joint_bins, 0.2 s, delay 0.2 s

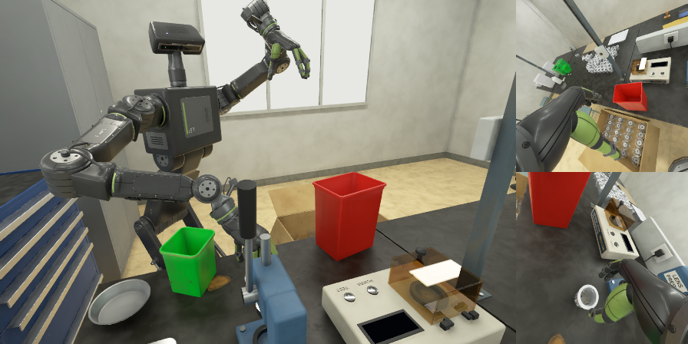R joints 54 64 -72 102 -131 48 -140, 509 -303 879, -1 1 -100, 99 15 -1, 64, tips 15 7 124, 24 86 126, 6 86 125, -10 41 65, -21 39 59. L joints 123 23 -75 94 -93 103 -110, 450 49 1320, 0 0 -100, -100 0 0, 96, tips 15 12 123, 21 -106 124, 4 -106 125, -13 -107 122, -28 -104 102. Torso joints 469. Camera 783 -740 1300, -47 82 -33, 87 48 -5

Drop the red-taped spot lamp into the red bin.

128 127 128 128 128 128 128 170 128 128 128 128 128 128 128 128 128 128 128 128 128 128 128 128 128 128 128 128 128 128 255 128 128 128 128 128 128 128 128 128 128 128 128 128 128 128 128
